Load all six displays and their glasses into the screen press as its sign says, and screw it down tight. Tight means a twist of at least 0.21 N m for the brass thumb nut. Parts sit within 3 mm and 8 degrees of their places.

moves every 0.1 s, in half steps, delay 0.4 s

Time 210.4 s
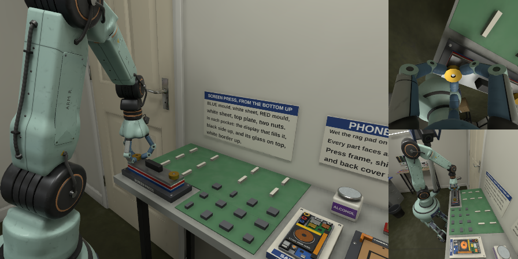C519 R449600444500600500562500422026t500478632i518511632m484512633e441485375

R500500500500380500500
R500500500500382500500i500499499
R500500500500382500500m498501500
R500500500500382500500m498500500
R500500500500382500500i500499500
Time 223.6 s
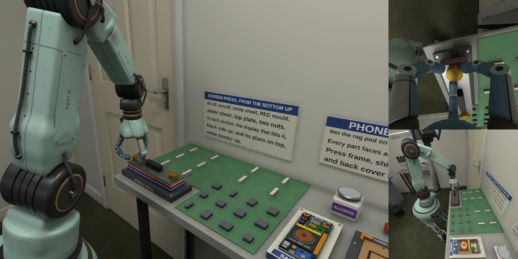C519 R448600444500600500597500523034t500475632i522512633m479513632e441485374

R498500500500554500500t500503500
R498500500500590500500t500500499i497497498m505500498
R500500500500598500500t500503497i489495495m510494495
R502500502500598500500t500507494i484493491m514490491
R500500500500598500500t500509495i483495490m514489490
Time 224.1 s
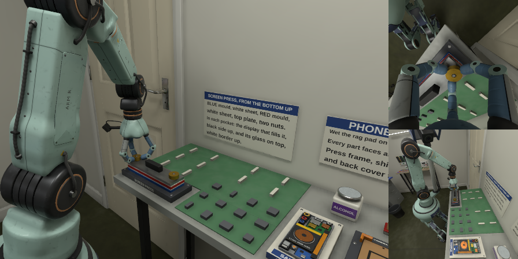C519 R448600444500600500548500588028t500479633i518512633m479509633e441485374

R499500496500600500500i481499490m513487490
R500500498500594500500i480501490m511485490
R500500498500560500500t500508495i478503489m510482489
Ri478505489m508480489
Ri477507489m508479489
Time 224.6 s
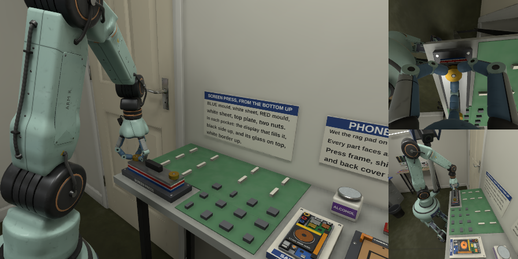C519 R448600444500600500599500515026t500481631i521505632m483514633e441485375

hold
Rt500506496i482503492m508484491
Rt500502499i495500498m503495498
Rt500499500i501500500m499501500
Rt500497500i503502500m497502500
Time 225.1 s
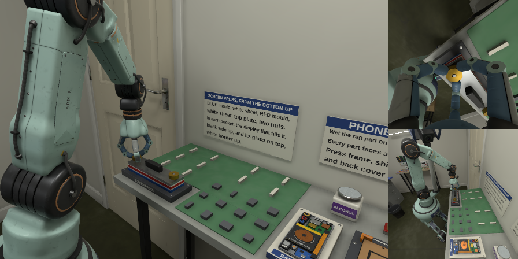C519 R448600444500600501596500471027t500481632i522503632m484516632e441485374

Rt500495501i504504500m495502500
Rt500492501i503509500m493500500
Rt500495500i502508500m495497500
Rt500497500i499507500
Rm498497500
Ri498502500
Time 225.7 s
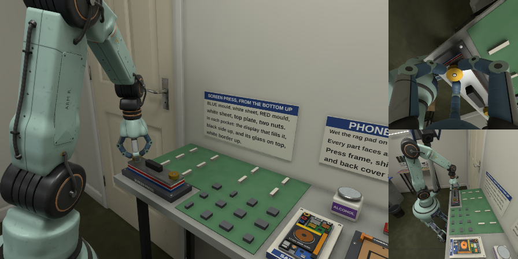C519 R448600444500600500596500471035t500477632i525505632m481518632e441485374

R500498500t500496501i503503501m495502501
R500484500t500492505i508506507m491505507
R500464498t500492506i508505507
R495440495
R490422491t500496503
